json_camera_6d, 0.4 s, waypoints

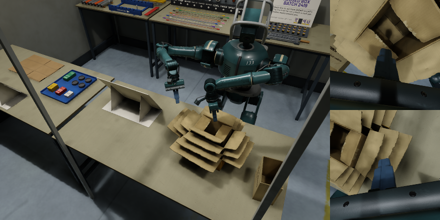R 74 -52 1347, 18 95 24, -98 16 10, 0. L 281 51 1281, 22 85 47, 9 -50 86, 0. Base. Camera 1170, -4 -72 -69
{"right": {"position": [0.074, -0.052, 1.347], "rotation": [-0.060, 0.251, -0.966, -0.981, 0.162, 0.104], "gripper": 0.000}, "left": {"position": [0.281, 0.051, 1.281], "rotation": [-0.970, 0.151, 0.190, 0.092, -0.497, 0.863], "gripper": 0.000}, "base": [0.000, 0.000, 0.000]}

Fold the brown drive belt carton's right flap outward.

{"right": {"position": [0.074, -0.052, 1.347], "rotation": [-0.061, 0.252, -0.966, -0.981, 0.162, 0.104], "gripper": 0.000}, "left": {"position": [0.282, 0.064, 1.294], "rotation": [-0.970, 0.154, 0.188, 0.088, -0.498, 0.863], "gripper": 0.000}, "base": [0.000, 0.000, 0.000]}
